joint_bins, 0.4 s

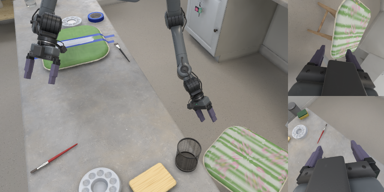R joints 18 22 -37 123 6 -88 36, 531 -120 982, 71 0 -71, 0 -100 0, 94. L joints -31 -1 23 86 18 -26 124, 183 533 582, 28 57 -77, 34 69 63, 70. Torso joints 422. Base. Camera 1084 467 1586, -68 -22 -70, -30 95 0

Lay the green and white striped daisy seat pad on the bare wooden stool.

done
